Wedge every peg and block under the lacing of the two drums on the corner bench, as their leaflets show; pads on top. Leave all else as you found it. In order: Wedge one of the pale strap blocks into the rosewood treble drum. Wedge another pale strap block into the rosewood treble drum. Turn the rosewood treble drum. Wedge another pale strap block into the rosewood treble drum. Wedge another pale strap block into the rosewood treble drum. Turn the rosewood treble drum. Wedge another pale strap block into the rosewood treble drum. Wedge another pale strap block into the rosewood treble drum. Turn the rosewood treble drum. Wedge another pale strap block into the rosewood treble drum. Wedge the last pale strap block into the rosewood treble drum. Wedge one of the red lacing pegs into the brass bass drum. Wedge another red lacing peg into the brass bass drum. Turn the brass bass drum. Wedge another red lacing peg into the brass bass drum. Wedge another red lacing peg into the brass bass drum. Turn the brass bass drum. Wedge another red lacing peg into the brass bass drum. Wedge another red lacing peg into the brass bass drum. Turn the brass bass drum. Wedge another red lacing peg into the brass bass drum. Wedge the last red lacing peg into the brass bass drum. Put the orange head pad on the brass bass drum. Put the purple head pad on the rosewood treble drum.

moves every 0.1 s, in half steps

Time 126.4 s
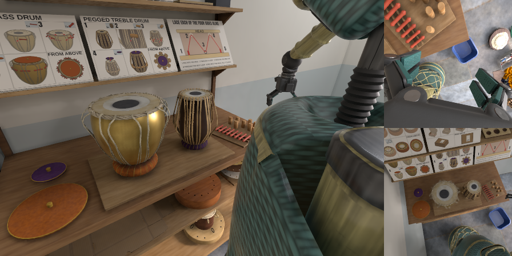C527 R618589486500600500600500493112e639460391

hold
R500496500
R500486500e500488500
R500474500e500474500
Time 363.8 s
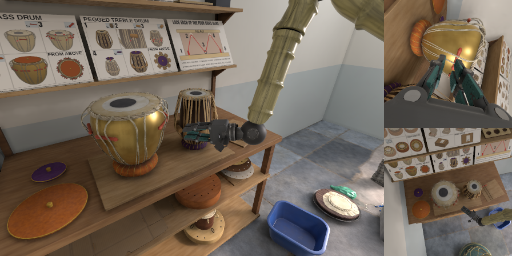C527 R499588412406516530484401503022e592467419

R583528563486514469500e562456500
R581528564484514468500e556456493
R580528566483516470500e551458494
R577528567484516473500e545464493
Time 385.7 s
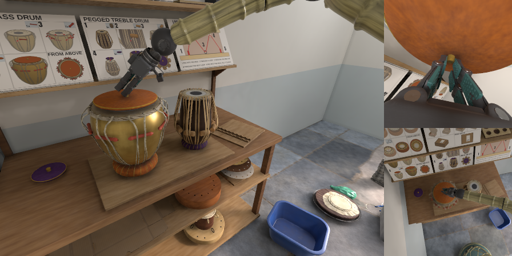C527 R437551430429570508489500401017e590467418

hold
R499502497
R501506498
R501512498
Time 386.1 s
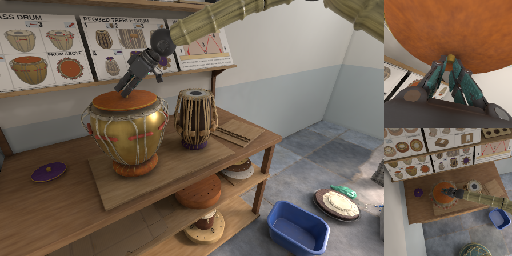C527 R437552430430570508489500401017e590467417

R501514498
R501510498
hold
R500500500498500499500
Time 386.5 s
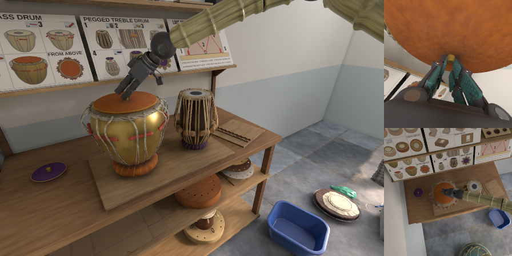C527 R437554430430570508489501401017e589467417

hold
hold
R501502498500500500513
hold
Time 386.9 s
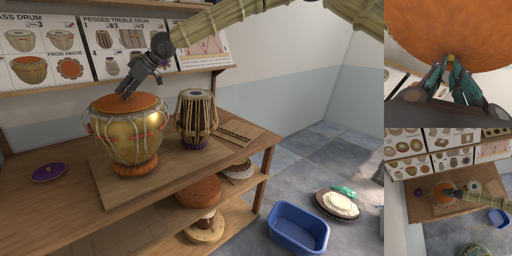C527 R437554430430571508489501401017e589467417

hold
hold
R503488499
R510464497
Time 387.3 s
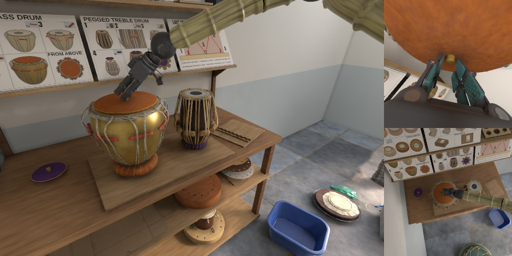C527 R437554430430571508489500401030e589467417

R520442497497502501500
R532432501491506501500
R539440510482514504500
R547470524468524505500
